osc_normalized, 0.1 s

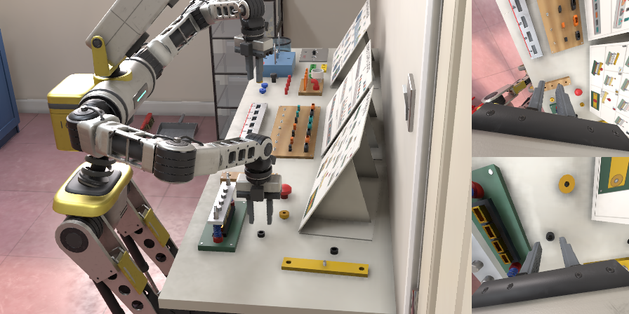R 445 -130 52, 0 0 -100, 100 2 0, 36. L 371 291 289, 0 0 -100, 88 -48 0, 23. Base. Camera 709 -1606 986, -19 87 -45, 98 19 -5

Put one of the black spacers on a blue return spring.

[0.000, 0.000, -0.028, 0.000, 0.000, 0.000, 0.36, 0.000, 0.000, 0.000, 0.000, 0.000, 0.000, 0.59, 0.000, 0.000, 0.000]
